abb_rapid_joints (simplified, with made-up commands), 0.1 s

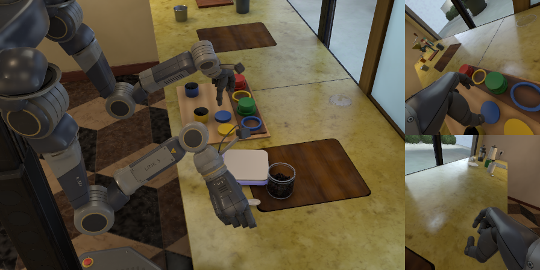R joints 16 15 -22 104 -31 -94 90, 501 -298 98, 41 5 -91, 9 -100 -1, 12, tips 17 28 106, 18 66 108, 6 43 75, -10 40 66, -21 39 59. L joints -10 28 2 87 -35 -95 56, 541 239 87, 1 0 -100, -55 -84 -1, 72, tips 15 -3 124, 24 -90 125, 7 -90 125, -10 -40 66, -22 -39 59. Torso joints 703. Base. Camera 332 -929 887, 8 77 -63, 99 -14 -5
T_ROB_R: MoveAbsJ [16.3,14.7,-22.1,103.6,-31.5,-93.6,90.5], v10, fine, tool0;
T_ROB_R: g_MoveTo 11.9;
T_ROB_R: Set_thumb [17.0,27.9,106.1];
T_ROB_R: Set_index [17.9,66.0,108.3];
T_ROB_R: Set_middle [6.3,43.5,74.6];
T_ROB_R: Set_ring [-9.5,40.3,65.9];
T_ROB_R: Set_little [-21.3,39.0,59.4];
T_ROB_L: MoveAbsJ [-10.4,28.1,2.4,86.9,-34.6,-95.4,55.7], v10, fine, tool0;
T_ROB_L: g_MoveTo 71.8;
T_ROB_L: Set_thumb [14.9,-3.1,124.3];
T_ROB_L: Set_index [24.0,-89.9,125.2];
T_ROB_L: Set_middle [6.6,-89.8,125.4];
T_ROB_L: Set_ring [-9.8,-40.1,66.1];
T_ROB_L: Set_little [-21.6,-39.3,59.1];
Set_torso [702.7];
Set_base [0.0,0.0,0.0];

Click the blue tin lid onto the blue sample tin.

T_ROB_R: Set_thumb [17.4,27.7,106.2];
T_ROB_R: Set_index [18.1,65.4,108.2];
T_ROB_R: Set_middle [6.4,43.0,74.9];
T_ROB_R: Set_ring [-9.6,40.5,65.9];
T_ROB_R: Set_little [-20.7,39.0,59.0];
T_ROB_L: MoveAbsJ [-13.6,26.3,1.9,84.8,-35.9,-96.2,63.1], v300, fine, tool0;
T_ROB_L: g_MoveTo 71.9;
T_ROB_L: Set_thumb [15.0,-2.8,124.3];
T_ROB_L: Set_index [24.0,-90.3,125.3];
T_ROB_L: Set_middle [6.6,-89.4,125.4];
T_ROB_L: Set_ring [-9.8,-40.2,66.2];
T_ROB_L: Set_little [-21.5,-39.3,58.5];
